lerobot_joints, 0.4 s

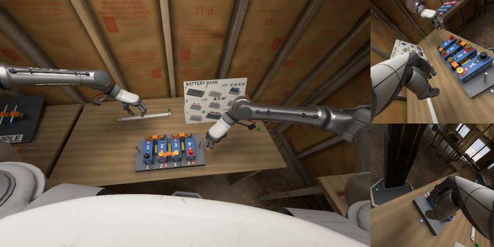R joints 57 56 -75 124 99 -58 -59, 421 -117 174, 0 0 -100, -61 79 0, 28, tips 15 28 134, 26 72 136, 7 73 135, -11 44 71. L joints 70 81 -89 113 121 -38 -57, 535 311 230, -1 0 -100, -14 99 0, 36, tips 14 -25 134, 26 -76 135, 7 -77 135, -11 -44 71. Torso joints 924. Base. Head 5 55. Camera 128 7 761, 57 5 -82, 9 -100 0
{"right_j1.pos": 56.6, "right_j2.pos": 56.2, "right_j3.pos": -75.0, "right_j4.pos": 124.3, "right_j5.pos": 99.2, "right_j6.pos": -58.3, "right_j7.pos": -59.0, "right_grip.pos": 27, "right_thumb_x.pos": 14.9, "right_thumb_y.pos": 28.2, "right_thumb_z.pos": 134.5, "right_index_x.pos": 25.6, "right_index_y.pos": 72.5, "right_index_z.pos": 135.6, "right_middle_x.pos": 6.6, "right_middle_y.pos": 72.8, "right_middle_z.pos": 135.3, "right_ring_x.pos": -10.6, "right_ring_y.pos": 43.8, "right_ring_z.pos": 71.1, "left_j1.pos": 70.3, "left_j2.pos": 81.0, "left_j3.pos": -89.2, "left_j4.pos": 113.2, "left_j5.pos": 121.0, "left_j6.pos": -38.4, "left_j7.pos": -56.8, "left_grip.pos": 34, "left_thumb_x.pos": 14.3, "left_thumb_y.pos": -24.8, "left_thumb_z.pos": 134.4, "left_index_x.pos": 25.6, "left_index_y.pos": -76.4, "left_index_z.pos": 135.2, "left_middle_x.pos": 7.0, "left_middle_y.pos": -76.7, "left_middle_z.pos": 135.3, "left_ring_x.pos": -10.8, "left_ring_y.pos": -43.8, "left_ring_z.pos": 70.8, "t1.pos": 923.7, "forward.pos": 0.0, "left.pos": 0.0, "turn_left.pos": 0.0, "pan.pos": 5.3, "tilt.pos": 55.1}

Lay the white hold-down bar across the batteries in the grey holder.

{"right_j1.pos": 53.6, "right_j2.pos": 68.1, "right_j3.pos": -71.0, "right_j4.pos": 120.0, "right_j5.pos": 106.9, "right_j6.pos": -56.0, "right_j7.pos": -64.4, "right_grip.pos": 27, "right_thumb_x.pos": 14.9, "right_thumb_y.pos": 28.1, "right_thumb_z.pos": 134.3, "right_index_x.pos": 25.1, "right_index_y.pos": 72.1, "right_index_z.pos": 135.2, "right_middle_x.pos": 6.5, "right_middle_y.pos": 72.8, "right_middle_z.pos": 135.3, "right_ring_x.pos": -10.6, "right_ring_y.pos": 43.7, "right_ring_z.pos": 71.2, "left_j1.pos": 73.0, "left_j2.pos": 79.4, "left_j3.pos": -100.2, "left_j4.pos": 113.0, "left_j5.pos": 106.3, "left_j6.pos": -22.3, "left_j7.pos": -32.7, "left_grip.pos": 34, "left_thumb_x.pos": 13.9, "left_thumb_y.pos": -24.3, "left_thumb_z.pos": 134.4, "left_index_x.pos": 25.6, "left_index_y.pos": -76.4, "left_index_z.pos": 135.2, "left_middle_x.pos": 6.9, "left_middle_y.pos": -76.8, "left_middle_z.pos": 135.2, "left_ring_x.pos": -10.7, "left_ring_y.pos": -43.7, "left_ring_z.pos": 70.2, "t1.pos": 923.8, "forward.pos": 0.0, "left.pos": 0.1, "turn_left.pos": 0.0, "pan.pos": 5.4, "tilt.pos": 55.1}
